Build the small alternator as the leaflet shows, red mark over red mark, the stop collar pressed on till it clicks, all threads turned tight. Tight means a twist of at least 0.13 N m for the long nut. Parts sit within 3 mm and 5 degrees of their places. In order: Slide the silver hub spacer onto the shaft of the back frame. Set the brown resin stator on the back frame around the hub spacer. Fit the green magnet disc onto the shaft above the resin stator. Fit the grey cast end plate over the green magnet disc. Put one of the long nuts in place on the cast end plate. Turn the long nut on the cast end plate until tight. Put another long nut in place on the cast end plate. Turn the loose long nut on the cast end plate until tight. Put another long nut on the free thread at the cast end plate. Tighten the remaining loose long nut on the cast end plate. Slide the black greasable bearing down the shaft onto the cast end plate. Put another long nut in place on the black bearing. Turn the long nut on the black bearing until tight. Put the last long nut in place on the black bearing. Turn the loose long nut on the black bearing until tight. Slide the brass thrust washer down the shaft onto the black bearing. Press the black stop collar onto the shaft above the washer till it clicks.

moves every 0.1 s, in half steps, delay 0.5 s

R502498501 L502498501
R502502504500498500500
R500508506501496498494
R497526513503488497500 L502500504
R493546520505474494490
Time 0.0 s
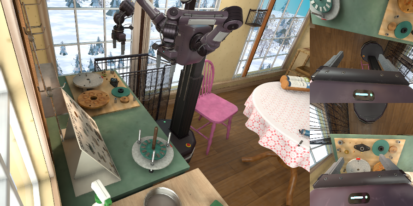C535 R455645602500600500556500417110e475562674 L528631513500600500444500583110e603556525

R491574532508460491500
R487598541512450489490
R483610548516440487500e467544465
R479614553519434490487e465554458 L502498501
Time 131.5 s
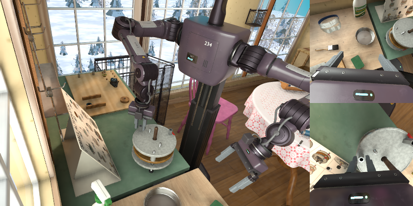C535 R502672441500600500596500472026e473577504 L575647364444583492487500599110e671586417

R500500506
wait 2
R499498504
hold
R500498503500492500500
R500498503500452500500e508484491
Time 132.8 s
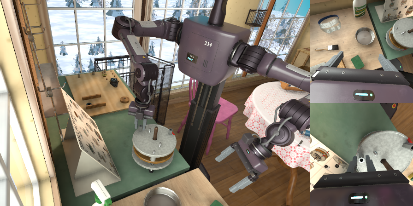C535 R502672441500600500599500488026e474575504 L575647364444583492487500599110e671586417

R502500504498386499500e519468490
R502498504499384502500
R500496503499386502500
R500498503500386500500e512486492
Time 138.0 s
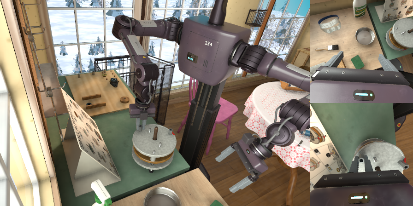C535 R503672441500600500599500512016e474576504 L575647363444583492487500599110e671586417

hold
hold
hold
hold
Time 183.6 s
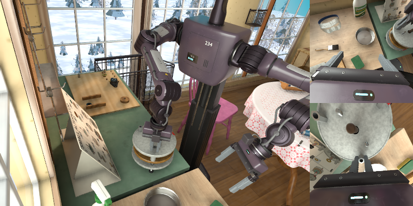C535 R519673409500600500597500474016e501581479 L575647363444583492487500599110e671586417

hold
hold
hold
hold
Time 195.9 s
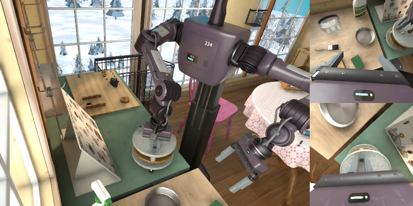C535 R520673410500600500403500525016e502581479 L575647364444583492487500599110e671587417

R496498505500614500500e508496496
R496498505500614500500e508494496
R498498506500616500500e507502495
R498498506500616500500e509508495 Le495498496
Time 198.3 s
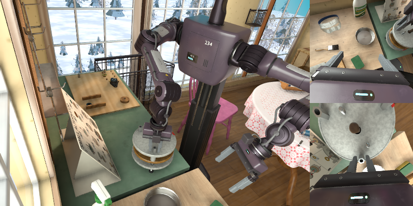C535 R519673410500600500600500502026e502581479 L575647364444583492487500599110e671587417

R502498504500386500500e505504497
R500498503499386502500e505504497
R499500504500386500500e505504497
R500498506500386500500e504502498
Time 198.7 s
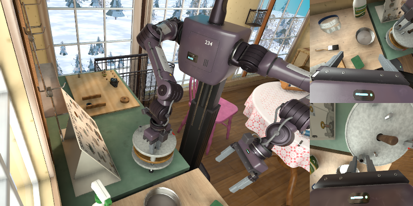C535 R519673410500600500563500578026e505575478 L575647364444583492487500599110e671586417

R502498504500386500500e504500498
R500498503500386500500e504500498
R499498504500384500500e505508497
R499498504500384500500e505506497
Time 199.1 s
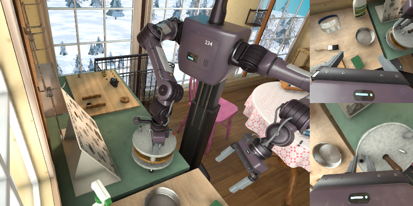C535 R519673409500600500481500598026e505574478 L575647364444583492487500599110e671586417

R499498504500386500500e505504497
R500498503500386500500e505504497
R502500504500386500500e505506497
R502498504500386500500e508502496
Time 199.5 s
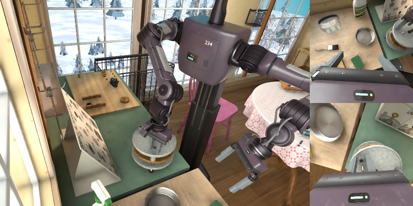C535 R520673410500600500413500549026e505574478 L575647364444583492487500599110e671586417

R499498504501386498500e505504497
R499498504500386500500e509508495
R499498504500384500500
R500498506500392500474
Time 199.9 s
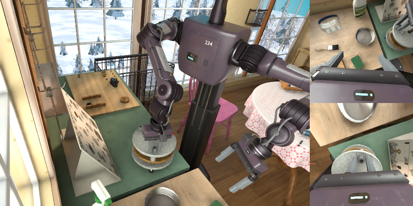C535 R519673409500600500407500464026e505574478 L575647364444583492487500599110e671586417

R500498506500434500500
R502498504
R500498503
hold
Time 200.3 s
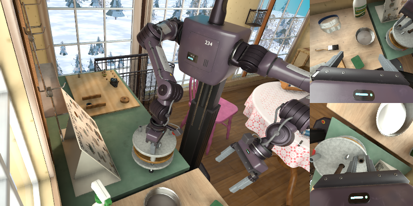C535 R520673410500600500467500406026e505574478 L575647364444583492487500599110e671586417

R500498503500500500500
hold
hold
R500498503500548500500
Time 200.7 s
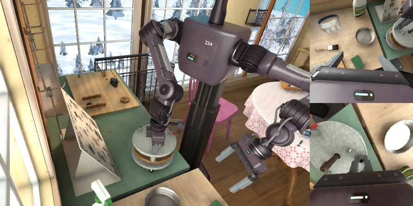C535 R520673410500600500507500400017e506571478 L575647364444583492487500599110e671586417

R500498503500596500500
R499498502498614499500
R499498502498616499500
R499498502500614500500
R499498502500614500500
R497498500500616500500
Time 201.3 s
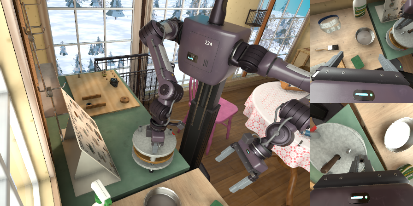C535 R520673410500600500493500400016e506572478 L575647364444583492487500599110e671586417

R496498502499616502500e501520496
R496498502499614502500e504506495
R496498502499614502500e507504498
R496498502499616502500e507500495
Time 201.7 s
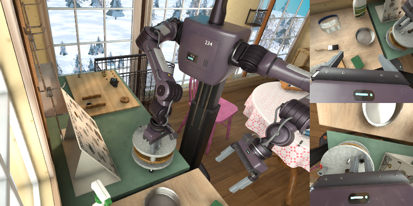C535 R519673410500600500420500440016e503578478 L575647364444583492487500599110e671586417

R495498503499616502500e505500497
R495498503499614502500e505502497
R495498503499614502500e507500498
R496498505500616500500e507500495
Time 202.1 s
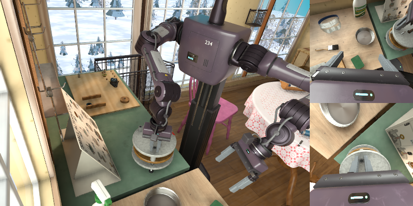C535 R519673410500600500402500522016e502582479 L575647364444583492487500599110e671586417

R496498505500616500500e507504495
R496498505500614500500e507502495
R496498505502614501500e512498492
R496498505502616501500e509500495 Le497500497
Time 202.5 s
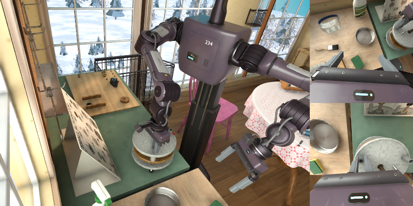C535 R519673410500600500454500589016e502582479 L575647364444583492487500599110e671586417

R498498506500612500500e507504498
R498498506500596500500e507498495
R498498506500578500500
R498498506500560500500
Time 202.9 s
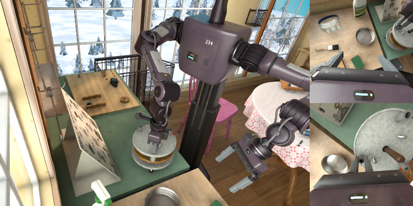C535 R519673410500600500537500593016e502582479 L575647364444583492487500599110e671585417

R498498506500542500500e508502496
R498498506500524500500
hold
hold
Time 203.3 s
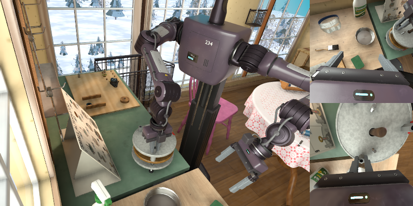C535 R519673410500600500593500537016e502582479 L575647363444583492487500599110e671586417

R498498506502520501500
R498498506502532501500e514504493
R498498506500524500500
hold
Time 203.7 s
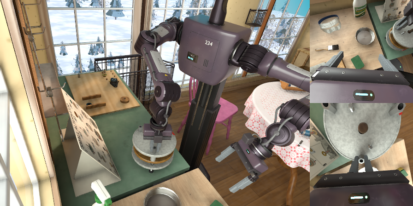C535 R519673410500600500600500507017e502582479 L575647364444583492487500599110e671586417

hold
hold
R497498503500504500512
hold
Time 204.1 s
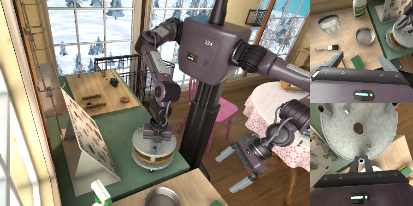C535 R519673410500600501600500496017e502582479 L575647364444583492487500599110e671586417

hold
hold
hold
hold
hold
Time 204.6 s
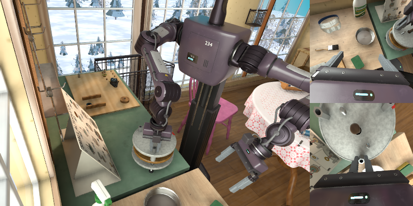C535 R520673410500600501600500492017e502582479 L575647364444583492487500599110e671587417

hold
hold
hold
R500496506
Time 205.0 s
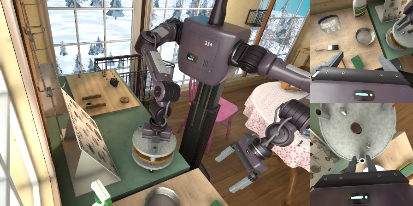C535 R519673410500600501600500491029e502582479 L575647364444583492487500599110e671586417

R500488506
R499472504e505476497
R499454507e506460500
R493442515e496446507
R485438527500504500503e485438518
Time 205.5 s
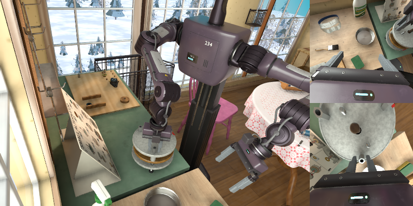C535 R519673410500600501600500491029e502582479 L575647364444583492487500599110e671587417

R469446547500508500500e465440533
R455466569500512500505e443454549
R443490590500516500500e426476563
R438512602500518500503e420494574
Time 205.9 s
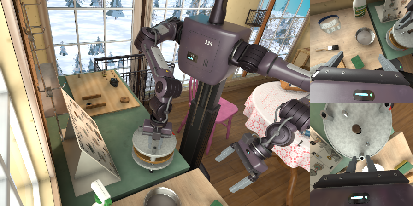C535 R519668410500600501600500491029e501577479 L575647363444583492487500599110e671586417

R439526610500518500500
R442534613500520500500
R444538613501520498500
R444540613501520498505e448518590
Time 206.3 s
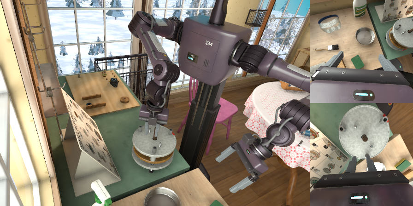C535 R513657419500600500599500485033e492564488 L575647363444583493487500599110e671586417

R443540611500520500500e457514595
R443538611500520500500e465518598
R443540611500518500500e473524597
R442540613502518501505
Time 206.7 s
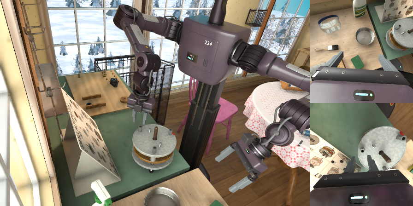C535 R499662442500600500596500471036e474565507 L575647364444583492487500599110e671586417

R443540614500520500500e489540613
R447536612500520500500e498544624
R451532618500520500500e513544628
R455526622502520501504
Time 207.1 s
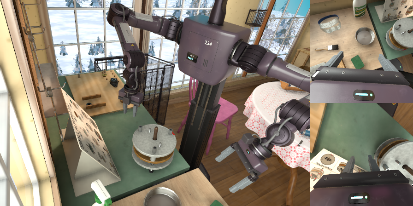C535 R487671466500600500590500457041e463569529 L575647364444583493487500599110e671586417

R461518624502520501500
R468514625500520500503
R470510626500520500500
R470510629500522500500
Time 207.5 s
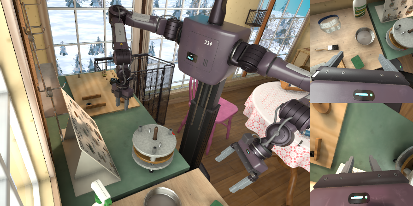C535 R474680491500600500583500444046e461576555 L575647364444583493487500599110e671586417

R470510629500522500500
R470508629502520501505
R468508628502520501500
R470510626502522501500e574510549
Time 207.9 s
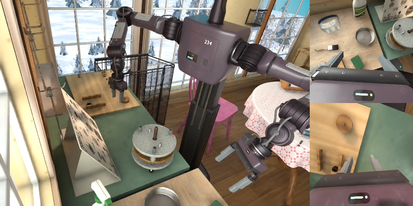C535 R465684517500600500573500432053e470583584 L575647364444583492487500599110e671585417

R473510626500522500500e567508538
R475508626500520500504e555500528
R478508625502518501500e546500520
R483508616502518501500
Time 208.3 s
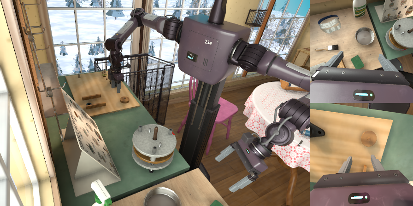C535 R458687546500600500562500421058e489587606 L575647364444583492487500599110e671585417

R490506593500516500500
R493504570500512500500
R495502543502506501500
R499500520
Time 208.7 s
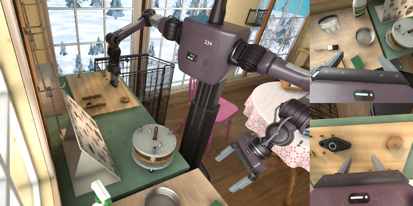C535 R452689573500600500548500412062e504588615 L575647364444583492487500599110e671586417

R500498506
R502498501500502500500
hold
R502500501
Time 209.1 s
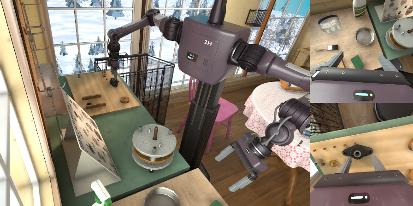C535 R449690594500600500538500407062e510588617 L575647364444583492487501599110e671586417

hold
R502506501
R501514498
R501528498
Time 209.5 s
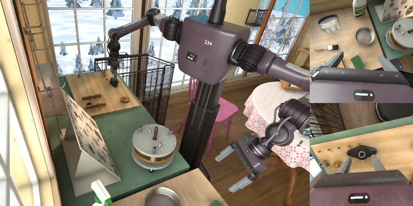C535 R448690597500600500537500407062e511587617 L575647364444583492487500599110e671586417

R498542499e481516492
R500544500
R500538500
R502526501
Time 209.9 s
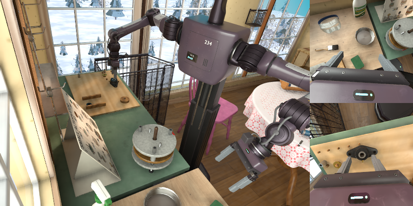C535 R448692597500600500536500407062e511587617 L575647364444583492487500599110e671586417

R503512500
hold
hold
R502500501500500500460
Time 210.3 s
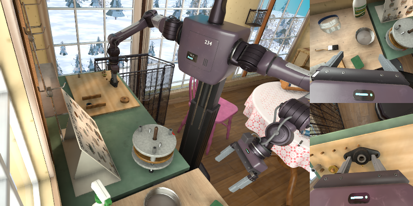C535 R448700597500600500536500407062e507590616 L575647364444583492487500599110e671585417

R502500501500500500460
R502500501500500500460
hold
R502500501500500500460
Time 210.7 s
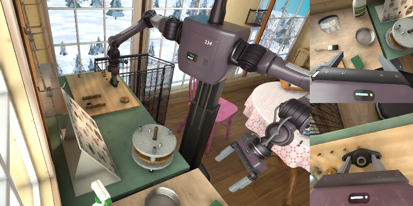C535 R448703596500600500536500407062e505590615 L575647364444583492487500599110e671585417

R502500501500500500490
R502500501500500500490
R502500501500500500490
hold
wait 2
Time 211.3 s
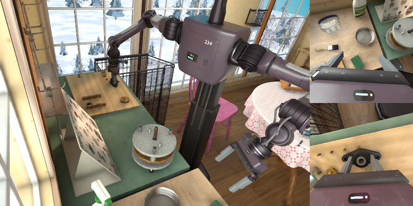C535 R448703596500600500536500407054e505590615 L575647364444583492487500599110e671585417

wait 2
R502496501
R502490501
R500476500
R501462498
R505452491500496500500
R507452480500490500500
R510462454500478500500
R512472429500464500500e488500495
R514480402500452500500
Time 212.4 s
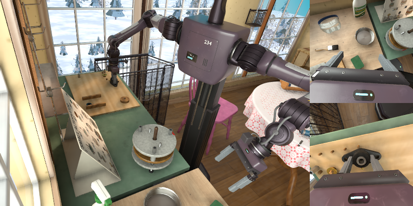C535 R448701597500600500536500407054e506590616 L574647364444583492487501599110e671586417

R518482385499442502500
R525482377499438502500
R529480375500436500500e440498468
R535480375500434500500e433500459
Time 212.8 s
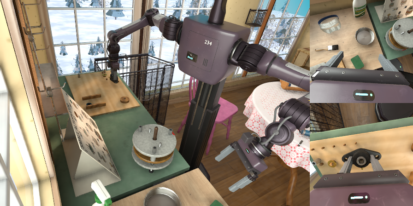C535 R449692591500600500545500410054e509587617 L575647364444583492487501599110e671585417

R536480376498434499500e427498450
R539480376498434499500e421496439
R540480377500434500500
R544480380500434500500
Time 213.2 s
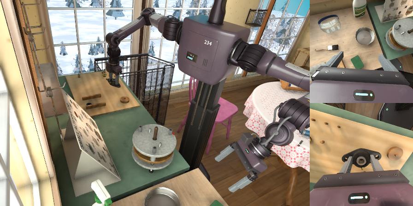C535 R453689567500600500577500436054e501586613 L574647364444583492487500599110e671586417

R542478379498436499500
R544472383498436499500
R546462387499436502500e442482386
R550452393499438502500e456474385
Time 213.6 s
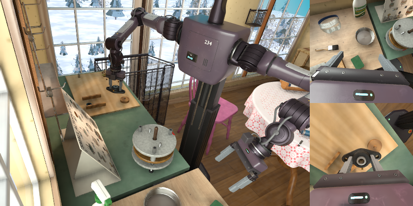C535 R460685540500600500598500482054e485586602 L575647364444583492487501599110e671586417

R555444397500440500500e466470382
R558440400500442500500e477456384
R558436400498442499500e494430377
R555436403498442499500e509422380
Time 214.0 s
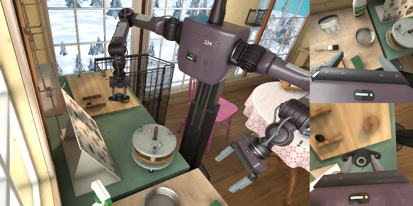C535 R469681513501600500595499532054e468584581 L575647364444583492487500599110e671586417

R555436403500442500500e523426383
R560440404499440502500e533444386
R561444402497440500500e540458393
R565456403498440499500e548466396
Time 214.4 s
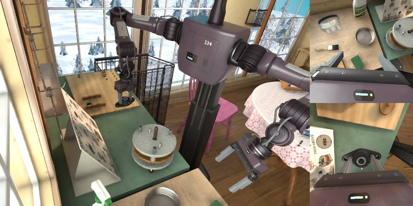C535 R481669489500600500570500571054e461577556 L575647364444583492487500599110e671586417

R568468403498438499500e556476396
R573482404498438499500e563486397
R573494410497442500500e568494403
R563506425497450500500e565500419
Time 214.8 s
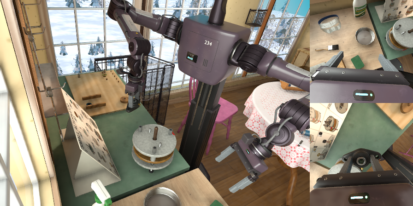C535 R494656467500600500532500595054e465562530 L575647364444583492487500599110e671586417

R549512442500460500500
R530514465500476500500
R514514483497488500500
R503510497
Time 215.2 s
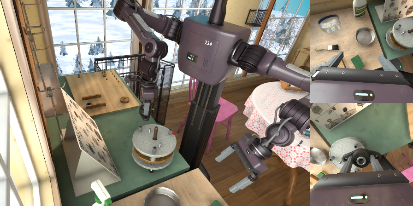C535 R509650445501600501485499599054e477556508 L575647364444583492487500599110e671586417

R499504504498498499500
hold
hold
hold
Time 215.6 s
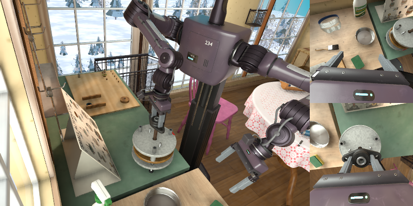C535 R520653431500600501456499590054e489556494 L575647363444583492487500599110e671586417

hold
R500498506
R499500507
R498504506
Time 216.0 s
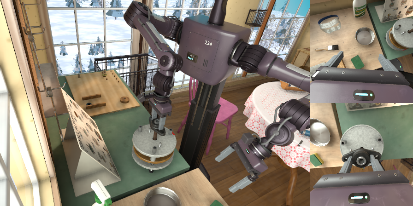C535 R520655430501600500453500589054e489557493 L575647364444583492487500599110e671586417

R499508504
R500508503
R500506503
hold
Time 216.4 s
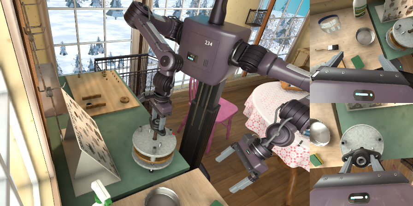C535 R521655430501600500454500589054e489558493 L575647363444583492487500599110e671586417

R502498504
hold
R500496503500500500500
hold
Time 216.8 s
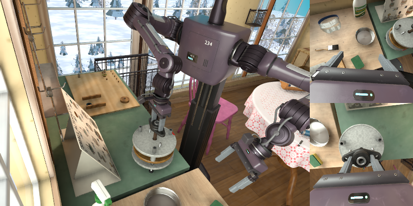C535 R520657430500600500454500589054e489559493 L575647364444583492487500599110e671586417

hold
R500502503
R500508503
R500522503
